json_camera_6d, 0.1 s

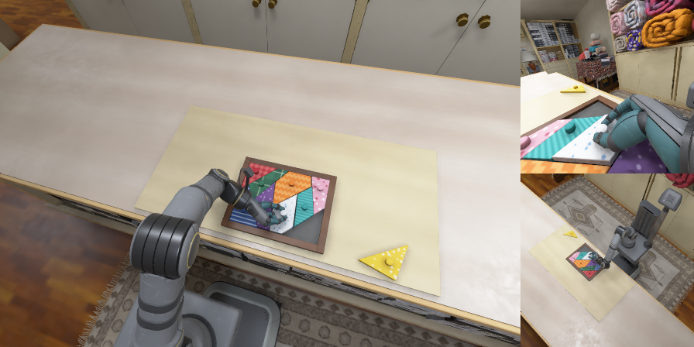R 66 118 732, 84 6 54, 25 84 -48, 6, tips 14 27 104, 13 52 105, 6 38 53. Base. Camera 1642, -7 -47 -88
{"arm": {"position": [0.066, 0.118, 0.732], "rotation": [0.481, -0.534, -0.695, 0.248, 0.844, -0.476], "gripper": 0.006, "thumb": [0.014, 0.027, 0.104], "index": [0.013, 0.052, 0.105], "middle": [0.006, 0.038, 0.053]}, "base": [0.000, 0.000, 0.000]}

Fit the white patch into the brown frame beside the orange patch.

{"arm": {"position": [0.066, 0.120, 0.736], "rotation": [0.487, -0.535, -0.690, 0.256, 0.843, -0.473], "gripper": 0.000, "thumb": [0.015, 0.038, 0.101], "index": [0.014, 0.042, 0.102], "middle": [0.006, 0.037, 0.053]}, "base": [0.000, 0.000, 0.000]}
